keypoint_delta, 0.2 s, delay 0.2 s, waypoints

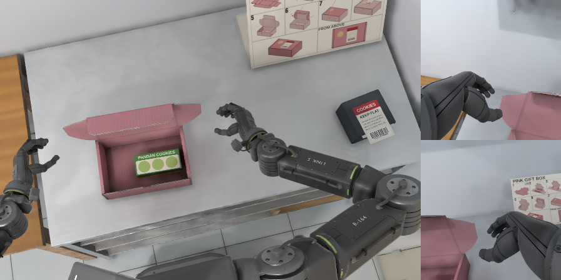R 24 1209 417, -72 68 15, 16 -4 99, 34, tips 12 16 105, 17 63 105, 4 63 105, -10 64 102, -23 65 92. L -394 1174 330, 58 58 58, 60 18 -78, 34, tips 12 -16 105, 17 -63 106, 3 -63 105, -11 -63 102, -23 -65 92. Base. Camera 1402, 0 96 29, 100 0 0

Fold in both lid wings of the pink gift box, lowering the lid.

R495497533477472520485478509t500500500i500500500m500500500l501500500 L482517562516490484520510478t500500500i500500500m501501500l500501500 B500501500
